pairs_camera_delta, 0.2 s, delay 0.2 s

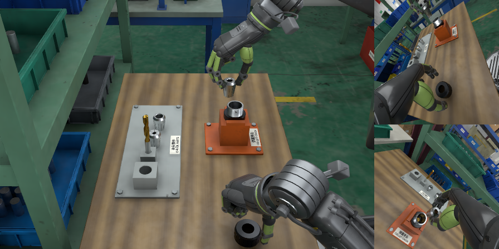R 98 -100 914, -1 79 61, -99 7 -10, 25, tips 15 26 124, 24 66 125, 6 67 125, -10 42 56, -22 42 51. L 119 179 747, 0 78 62, 45 55 -70, 73, tips 15 -3 124, 24 -91 125, 6 -91 125, -10 -40 66, -21 -39 59. Base. Camera 655, 0 -79 -62

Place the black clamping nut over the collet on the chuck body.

R: position x=+18 y=+12 z=+0 rotation rx=+0.0 ry=+0.3 rz=-0.4 grip=-15 thumb thumb_x=+1 thumb_y=+12 thumb_z=-3 index index_x=-1 index_y=-5 index_z=-1 middle middle_x=+0 middle_y=-5 middle_z=-2 ring ring_x=+0 ring_y=+0 ring_z=+0 little little_x=+0 little_y=+0 little_z=+0 | L: position x=+0 y=+0 z=+0 grip=+1 thumb thumb_x=+0 thumb_y=+0 thumb_z=+0 index index_x=+0 index_y=+0 index_z=+0 middle middle_x=+0 middle_y=+0 middle_z=+0 ring ring_x=+0 ring_y=+0 ring_z=+0 little little_x=+0 little_y=+0 little_z=+0 | base forward=+0 left=+0 turn_left=+0.0
